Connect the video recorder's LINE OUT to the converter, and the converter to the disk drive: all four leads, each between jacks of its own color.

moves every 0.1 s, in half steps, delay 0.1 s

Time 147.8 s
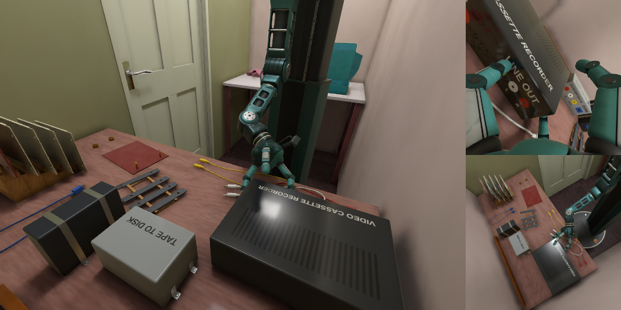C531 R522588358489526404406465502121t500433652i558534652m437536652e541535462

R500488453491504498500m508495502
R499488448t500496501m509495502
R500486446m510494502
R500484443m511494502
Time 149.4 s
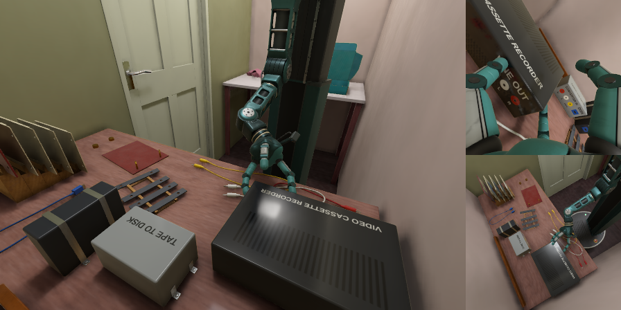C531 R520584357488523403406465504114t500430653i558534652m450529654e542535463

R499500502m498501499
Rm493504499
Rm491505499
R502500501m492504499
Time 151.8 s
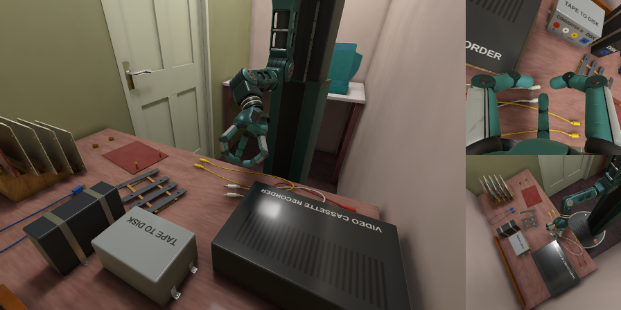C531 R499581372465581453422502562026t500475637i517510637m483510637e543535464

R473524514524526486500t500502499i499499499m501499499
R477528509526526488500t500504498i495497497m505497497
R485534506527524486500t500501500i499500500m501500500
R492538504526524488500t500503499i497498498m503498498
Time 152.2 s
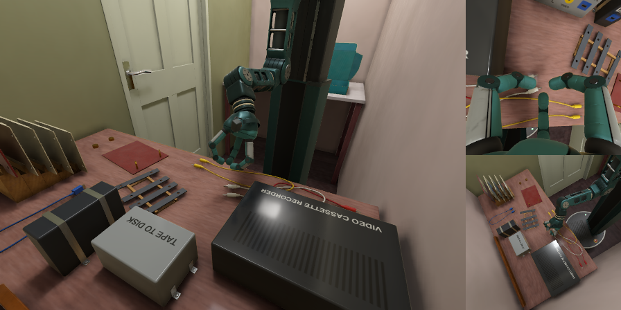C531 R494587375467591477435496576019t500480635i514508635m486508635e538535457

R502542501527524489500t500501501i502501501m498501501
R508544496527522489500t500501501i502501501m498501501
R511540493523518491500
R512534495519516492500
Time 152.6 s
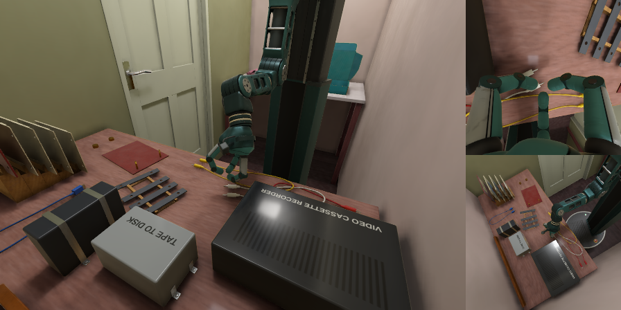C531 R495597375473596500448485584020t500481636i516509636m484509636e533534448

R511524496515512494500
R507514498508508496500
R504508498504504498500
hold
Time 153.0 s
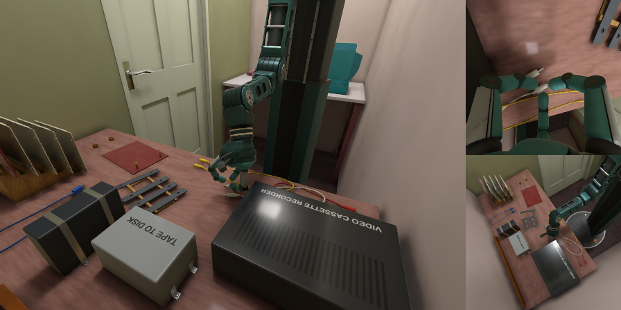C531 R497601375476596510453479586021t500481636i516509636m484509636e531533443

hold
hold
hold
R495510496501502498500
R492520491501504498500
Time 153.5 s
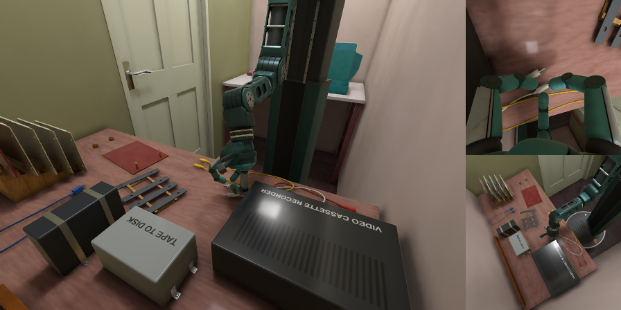C531 R497602375476597511453479586021t500481636i516509636m484509636e531532442

R490526487500504500500
R490528487500504500500
R492524491
R497520495
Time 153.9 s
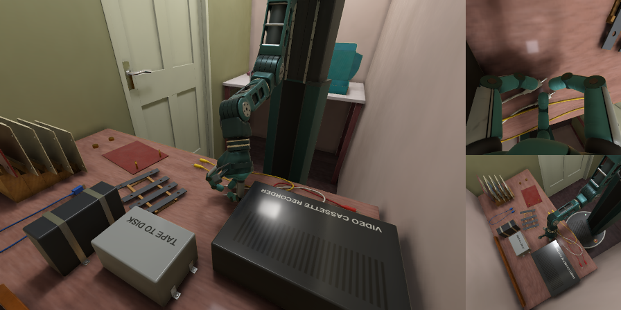C531 R495607372477597512456479587021t500481636i516509636m484509636e529531438

R501516496
R501512496
R500506497
hold
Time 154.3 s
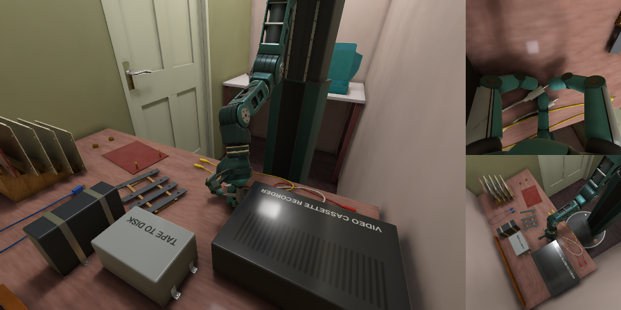C531 R495610371477597511456479587021t500481636i516509636m484509636e528530436

R500502500t500503500i498499500m502499500
Rt500505500i496498500m504498500
Rm501499500
Rt500499499i499500499m501500499
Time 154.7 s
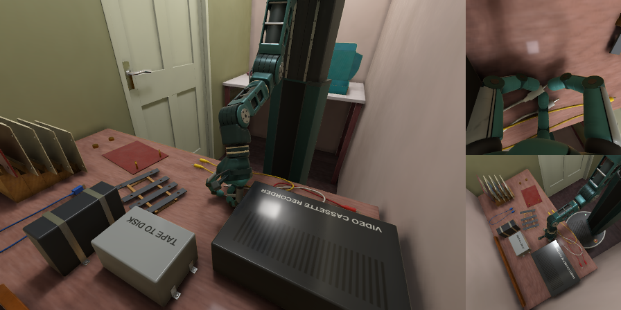C531 R495610371477597511455479587014t500485636i513508636m486508636e528530436

Rt500500499i498499498m503499498
Rt500502498i497498497m504497497
Rt500504498i495497497m506497497
Rt500504498
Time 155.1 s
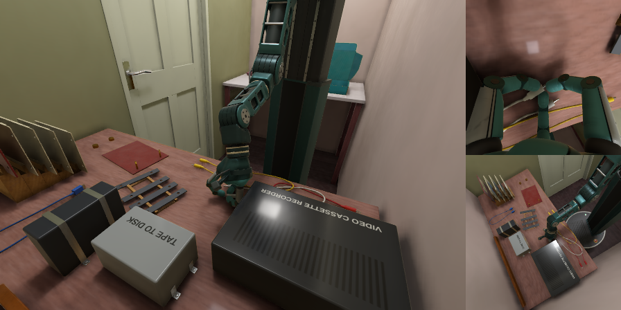C531 R495610371477597511456479587011t500485635i510506633m487507635e528530436

Ri497498499m506497497
Rt500505498
R498500499
R487498497496496505500i499499500m506496496
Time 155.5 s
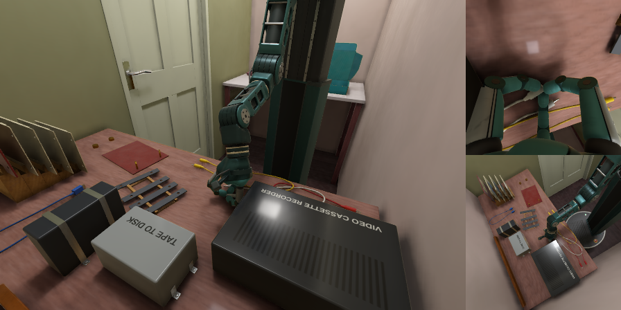C531 R494610371476597511455479587008t500486636i508504632m488507636e528530436

R473498496494492508500
R461498494490486510500m506497496
R454498493488484511500t500503498i500500501
R463500495490486510500i501501501m505497497
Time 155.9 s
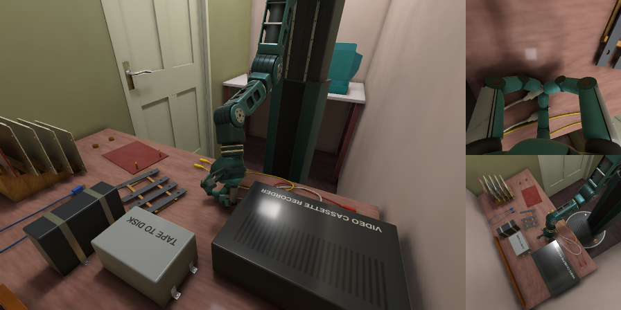C531 R485610369469595501448482584008t500486636i507504633m488507636e527530437

R473500496492490506500t500502499m503498498
R486500499496494505500t500501500i500500499m501499499
Rt500499500i500500499m499500500
Ri501500500m499501500
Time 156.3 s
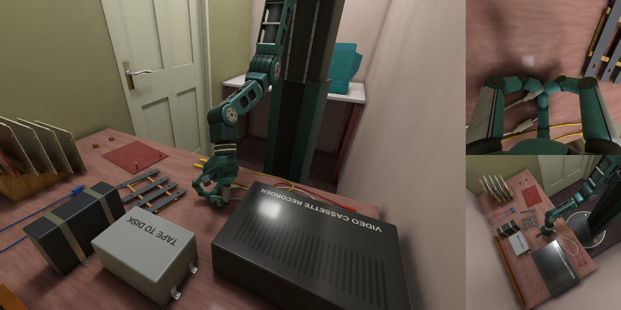C531 R483610369466594497445483582009t500485636i508504632m487507636e526530438

Rt500498500i502501501m498501500
Rt500497500i503502501m498501500
Rt500496500i504502500m497502500
Ri506503501
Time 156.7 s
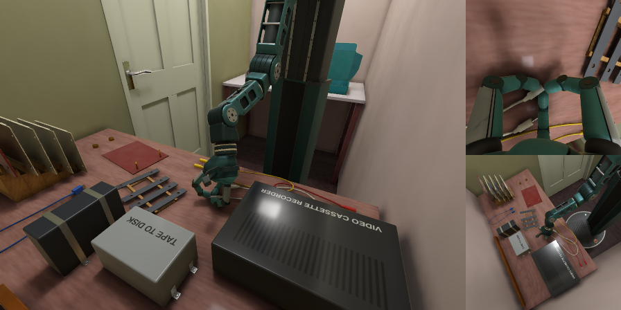C531 R483610369466594497445483582015t500482636i511506633m485509636e526530438

Ri505503502
Ri504503503
R500498500
R503484500i502501501
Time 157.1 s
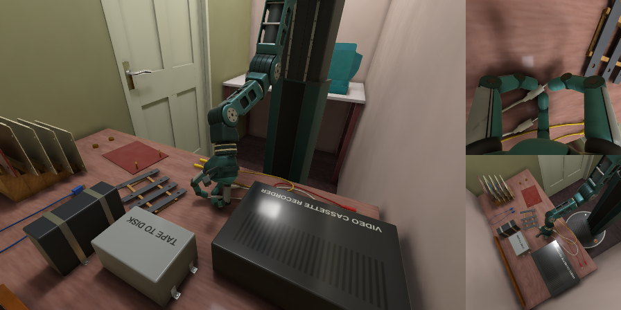C531 R483610369466594497445483582021t500481636i516509636m483510636e526530438

R507472501499500504500
R524470502499500514500
R539472503499500523500
R536478504499500520500
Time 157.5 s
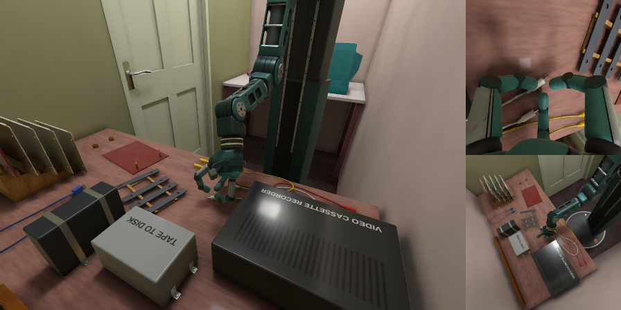C531 R488603369455589496448477582022t500481636i517510636m483510636e532533443

R524486502499500514500
R513494500498500509500
R506498499
hold
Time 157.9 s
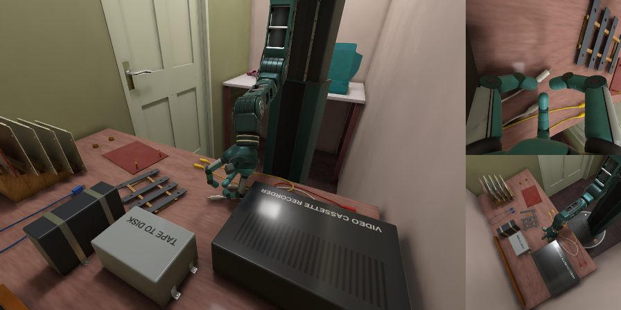C531 R491601369451587495449475582022t500481636i517510636m483510636e535533447

hold
hold
R490512500500500503500
R480526499
R478532498
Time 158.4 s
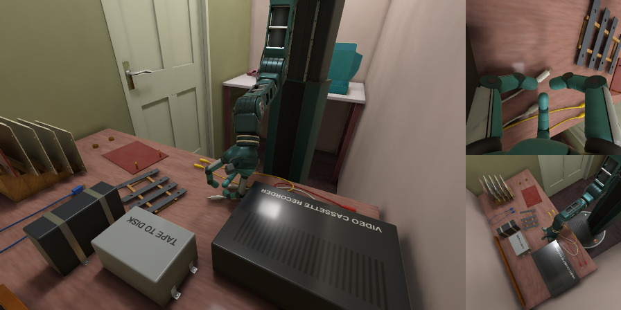C531 R489604369450586496449475582022t500481636i517510636m483510636e534533445

R484534497
R491530498
R497522500
hold
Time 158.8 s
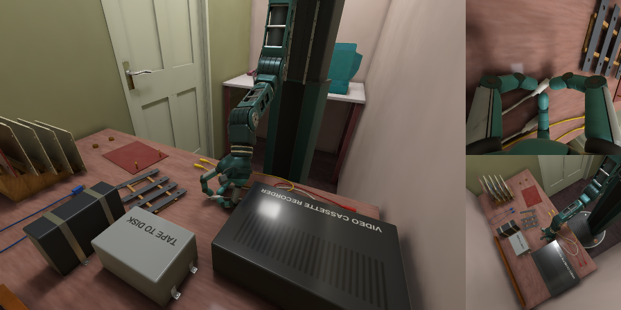C531 R486609369450586496449475582022t500481636i517510636m484509636e532532442

R502510501t500505501i496498501m503498501
hold
R500510500500502500500t500501501i498499500m501499501
Rt500501499i497498498m503498499
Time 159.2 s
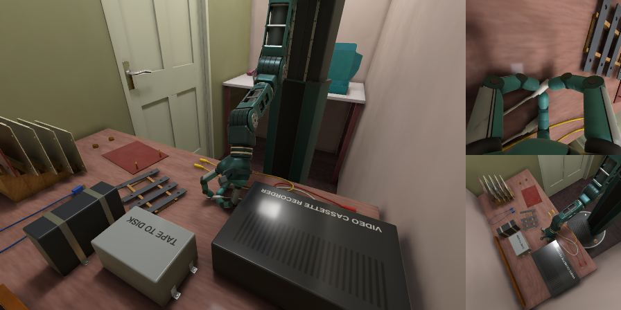C531 R487609369450586496449475582016t500485637i515508637m485508636e532532442

Rt500503498i494497497m506497497
R500510500t500505497i493496496m507496496
hold
Ri497499500
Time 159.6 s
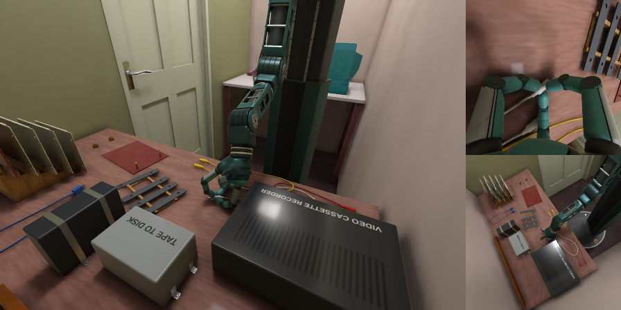C531 R486610369450586496450474583010t500486636i509505632m487508635e532532442

Rt500503498i501500502m505497497
Ri503502503
Rt500502498i504502504m504497498
Rm503497498
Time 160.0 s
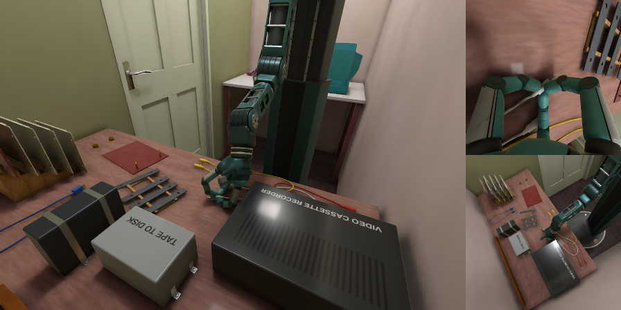C531 R487610369450586496450474582011t500486636i511506633m487508635e532532442

Rt500501499m503497498
R500508500498496499500t500504497i498499500m506496496
R503504503498488499500t500507495i494497497m509494493
R506496508496480499500i493496497m510493492
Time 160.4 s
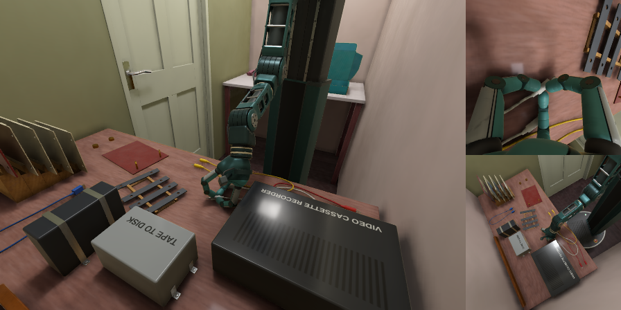C531 R487610369451587494446475580010t500486635i510506633m487507635e532533443

R510486513494470498500t500507495i495497499m510493492
R515474523493462496500i500500502m508494493
R523462532491458498500t500505496i504502505m507494494
R538450536490458500500t500506496m508494494
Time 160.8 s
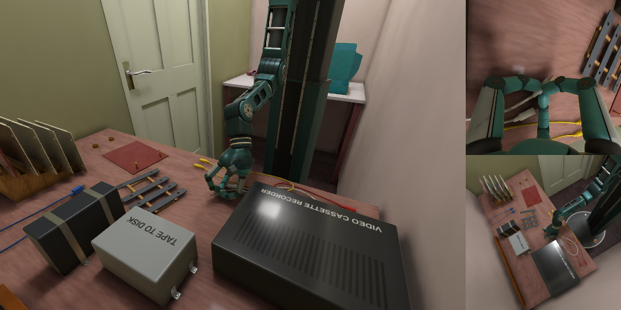C531 R491603374457587474424481562009t500486636i508505633m487507636e535534453

R553442536493462502500t500507495i501501502m509493492
R569444533495468503500i497498499m509492492
R578450528496472505500t500507494i496498497m510492491
R587460523496474505500i496498498m510492491
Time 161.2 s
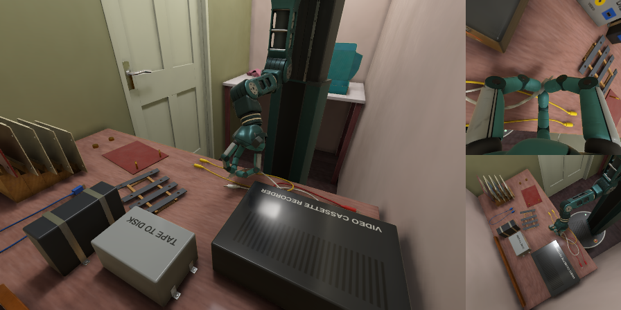C531 R507591380463584461412481543008t500486636i508505633m487507636e544535467

R594476518496476505500i498499500m510491491
R594494505496478505500t500508494i500500502m510491491
R588512487495480506500m510491490
R573528464494480508500m510491490
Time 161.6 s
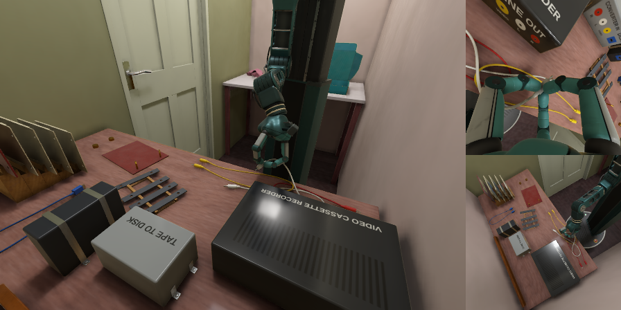C531 R527591380466581452407477528008t500486636i508505633m487507636e544533477

R559542445491478511500m510491490
R542544439490476515500m510491490
R527540445488476518500m510490490
R515530460489480517500m510490490
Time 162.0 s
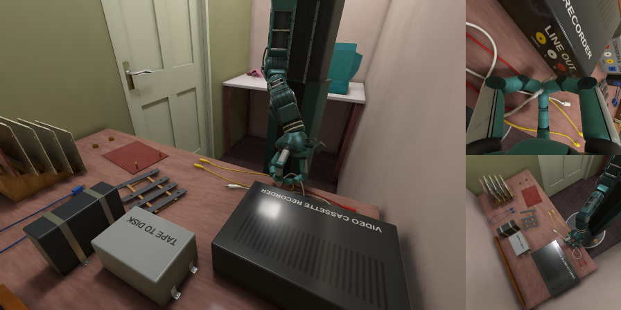C531 R535600367465572440407467515008t500486636i508505634m487507636e540534469

R506518477491488511500m510490490
R503508490495492506500t500507495i502501503m509491491
R501504496497496503500t500505496i503502503m507492493
R500502497499498502500i502501502m507492492
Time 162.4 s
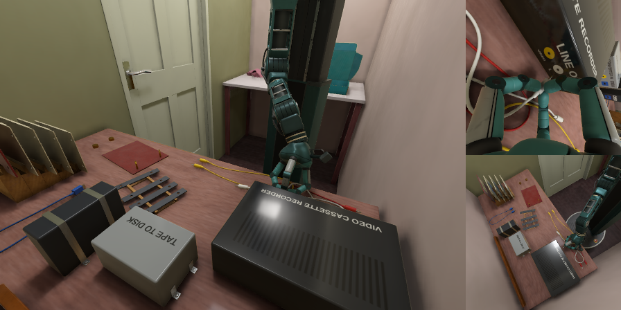C531 R536601365465568436408463511010t500486636i510506635m487507636e540535467

Rt500506495m507492492
Rm507492492
R500500500m507492493
Rm507492493
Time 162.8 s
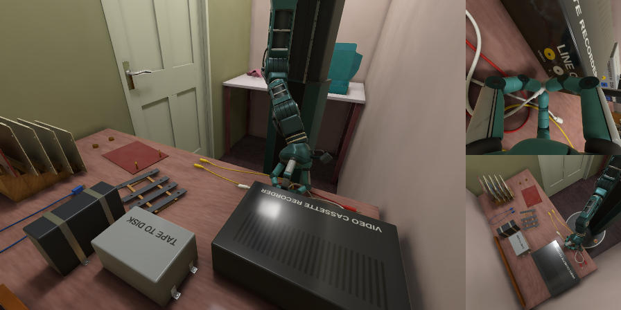C531 R536601365465568436408463511011t500486635i511506636m487507635e540535466

Rm507492493
Rm507492493
R498500496497502500500m507492493
R495500491493506502500m507492493
R495500488490508502500m507492493
R495502488492508501500t500505496m507492493
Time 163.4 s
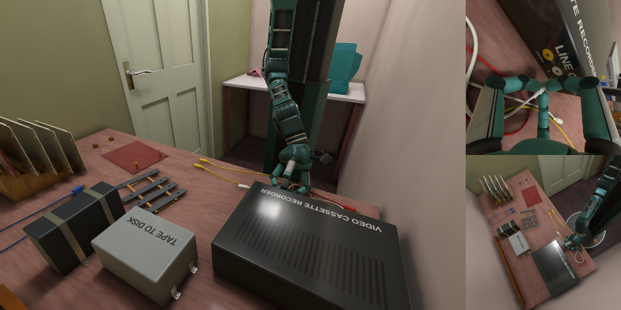C531 R535601363462565434409463516011t500486635i511506636m487507635e540535466

R495502491494506501500m507492493
R494504492m507492493
R494504495i499499499m507492493
R495504496m507492493
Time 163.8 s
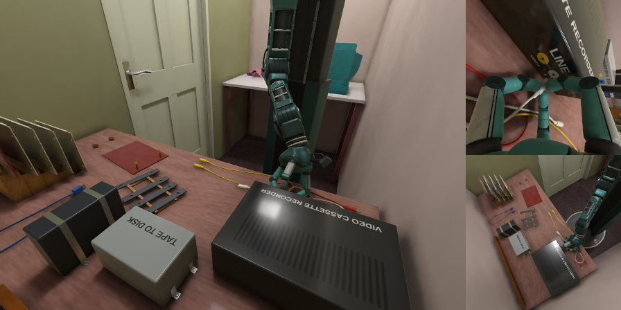C531 R534602361460563434409463519011t500486635i511506636m488507635e540535464

R495500496m507492493
R495494493t500506496m507492493
R496490492499500502500t500507495i498499499m508491492
R498490493496500502500i496498498m509491491
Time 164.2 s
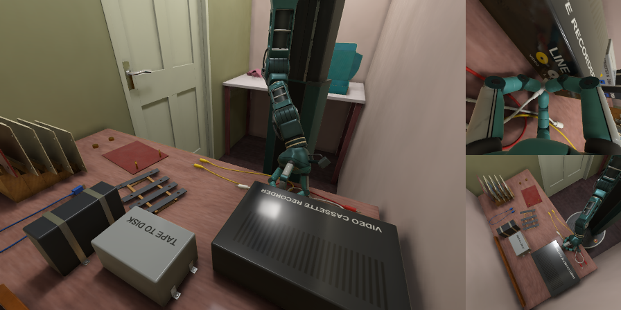C531 R533602361460563434409463519010t500486635i510506635m488507635e540535464

Rm509490491
Rm509490491
Ri499499500m509490491
Rm509490491
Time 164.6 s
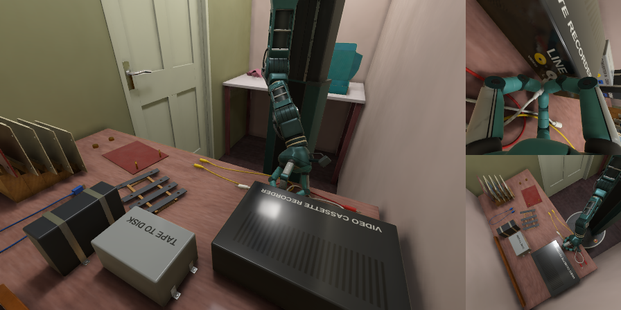C531 R533601361460563433409463519009t500486635i509505634m488507635e540535465

Rm509490492
R499498494i500500501m509490491
R502498501m509490491
R503498505m509490491
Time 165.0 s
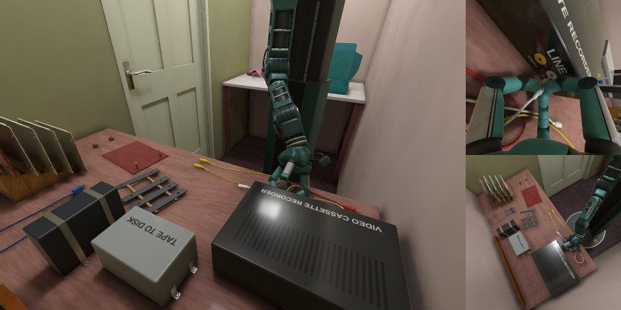C531 R534601361460562433409463520009t500486635i509505634m488507635e540535465

R506502508t500506496i501500501m508491492
R508504509503500500500t500505497i502501502m507492494
R505504507m507492494
R503502503t500506496i501500501m507492494
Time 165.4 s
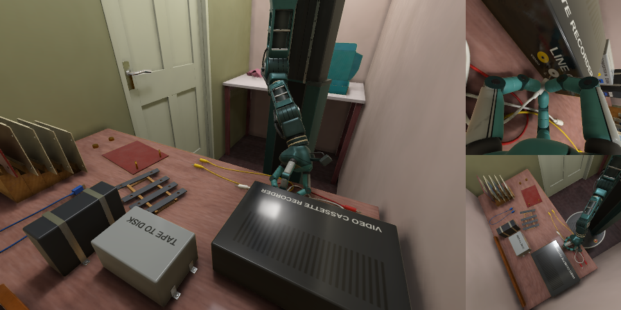C531 R535601363460563433409462519011t500486635i511506636m488507635e540535466

Ri500499500m506492494
Rm506493493
Rm506492493
Ri499499499m506492493
Rm506492493
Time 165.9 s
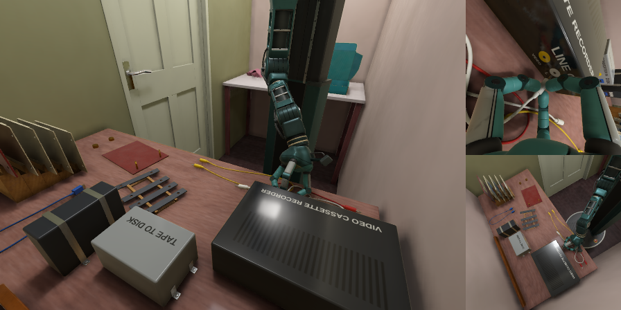C531 R535602363460563433409462519011t500486635i511506636m488507635e540535466

Rm506492494
Rm506492494
Rm506492494
R498498499m506492494
R497496495500498500500m506492494
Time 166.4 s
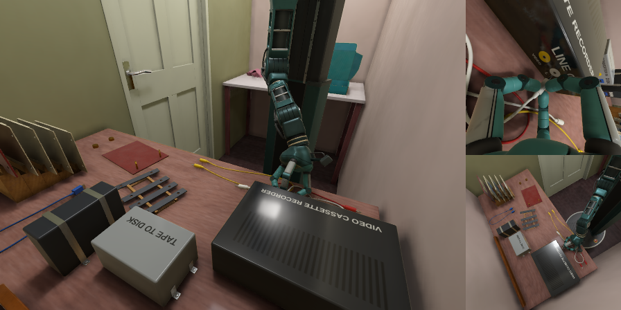C531 R535601363460563433409462519010t500486635i511506635m488507635e540535466

R494496492m506492494
R494500492m506492494
R495504496m506492494
R494504498m506492494
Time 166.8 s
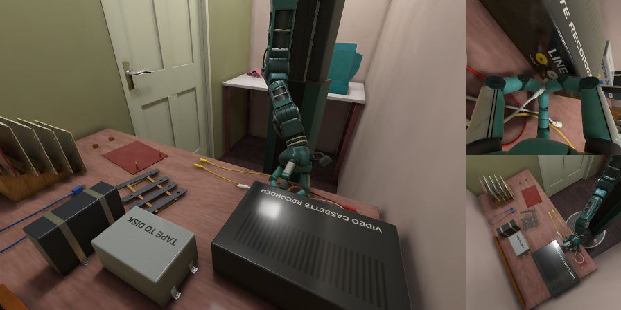C531 R534602361460563433409462518010t500486635i511506635m488507635e540535465

R495500496m506492494
R497496495m506492494
R498494493m506492494
R498496496499500502500m506492494
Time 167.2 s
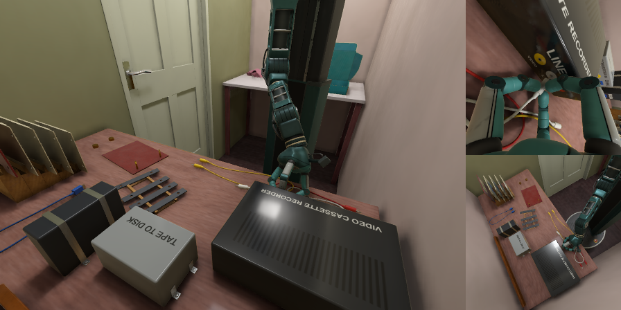C531 R533601360460563433409462518010t500486635i510506635m488507635e540535464

R498496496i499499500m507492493
Rt500507496i498498499m508491493
R498498499497500500500i495497496m508491492
Rm509491492
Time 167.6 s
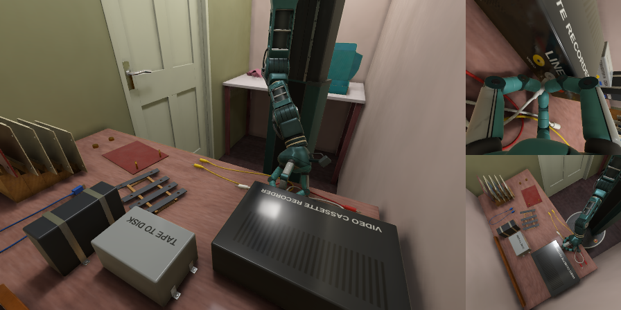C531 R533601360460562432409462519009t500486635i509505634m488507635e540535464

R498500499m509490492
Rt500506496i501501501m507492493
R500496497495500503500t500507495i501500501m508491492
R498492496489500507500t500508494i499499500m509490490
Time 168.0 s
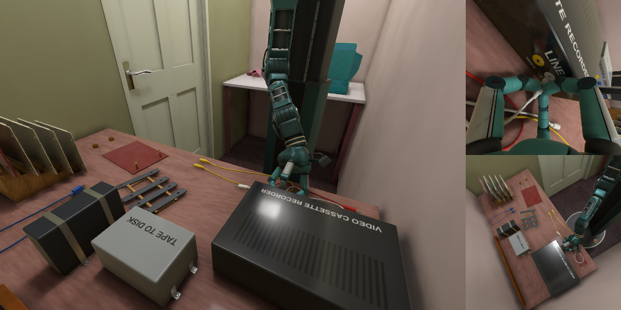C531 R533600360459559431410461520008t500486635i508504633m488507635e540535465

R498492496485500509500t500509494i494497496m511490490
R497494495482500509500t500508495m511490490
R497498495i497498498m510490490
R496498492i499499500m510489490
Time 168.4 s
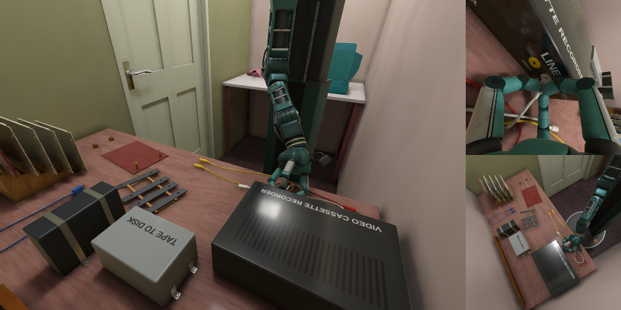C531 R533599359457551426412459523006t500486636i505503631m488507636e540535466

R496498492501500498500m510489490
R496498492m510489489
R496498492t500509494m510489489
Ri499499500m510489489
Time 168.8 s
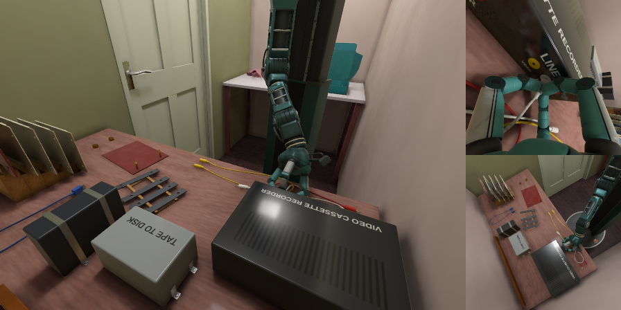C531 R532599359457552426411459523007t500486636i506503631m488507635e540535466

Ri499499500m510489490
Rm510489490
Rt500507495i500499500m509492492
R498498496t500503498m503496497
R498498499t500499500m499500500
Ri501501500
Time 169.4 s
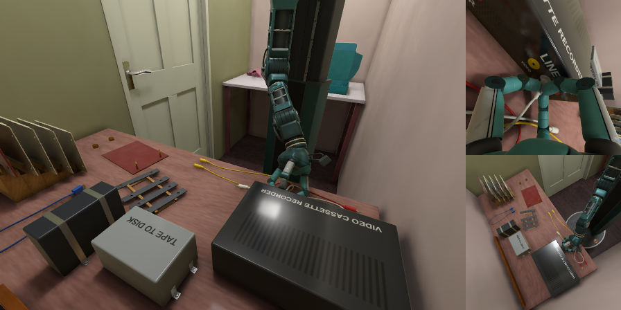C531 R532599359457552426412459523007t500486636i505503631m487507636e540535466

R500500500t500498500i502501500m498501500
R503504505506498499500t500498500i503501500
R505506512510494498500
R509504515510492498500
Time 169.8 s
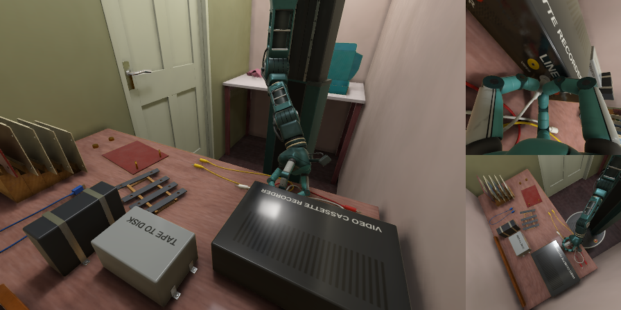C531 R533600360459555427411459520012t500483636i508504631m485508636e540535466

R508502512507492498500t500503501i503502506m501499501
R505502507t500505501i501501505m503498501
Rt500505501m504498501
Rt500504500i501500501m504498500
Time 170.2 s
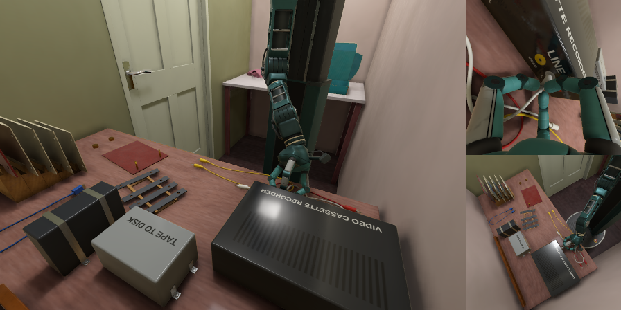C531 R534600362462557427410460515010t500487637i510506636m487507637e540535467

Rt500501498i499499499m501499498
R500500500t500502497i496498497m503498496
Rt500504497i493496496m505497496
Rm506497497
Rt500503499i495497498m504498498
hold
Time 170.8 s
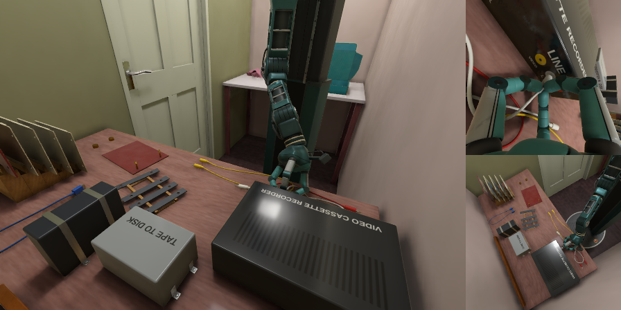C531 R534600362462557427410459515006t500489636i509505636m489506636e540535467

R498502499t500503498i495497497m505497497
R497502495m504498497
R496500492
R495498488
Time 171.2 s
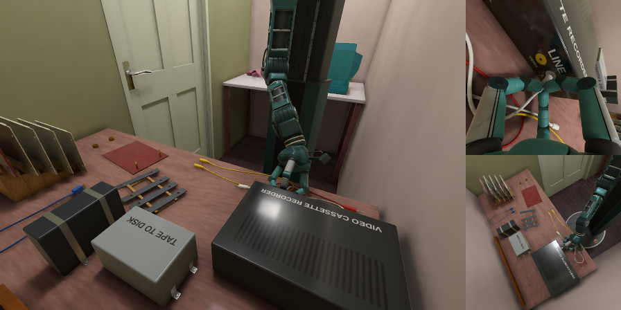C531 R534600362462558428410460515005t500489636i508505636m489506636e540535467

R493498486500500500500
R491496482
R490496481t500503499i496498498
R489496478
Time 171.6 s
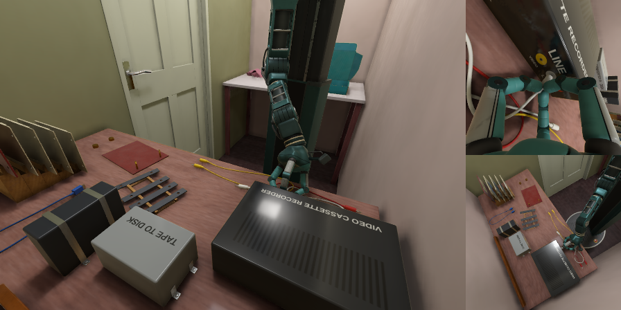C531 R534600361462558428410460515006t500489635i508504635m489507636e540535466

R489496475
hold
R488496477
hold
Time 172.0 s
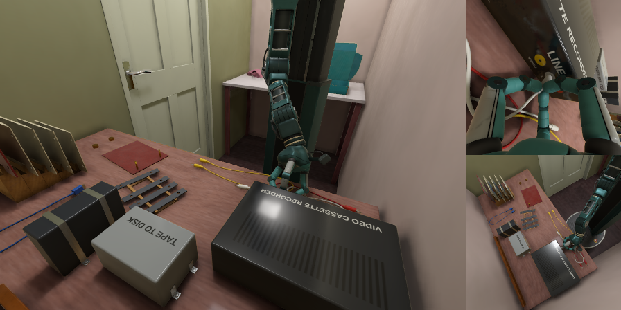C531 R534600361463559428410460514006t500488635i508504635m489507635e540535465

hold
R496498489
R500498497t500503499i497498499m503498498
R498500499t500501499i499499499m501499499
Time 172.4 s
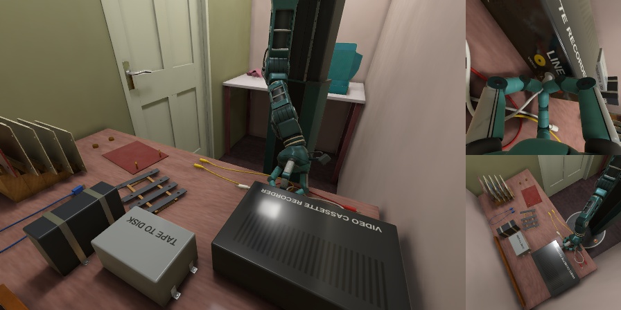C531 R534600361462558428410460515005t500489636i508504635m489507636e540535466

Rt500499500i501500500m499500500
Rt500498500i501501500m499501500
Rt500497500i502501500m498501500
Rt500497500i504502500m497502500
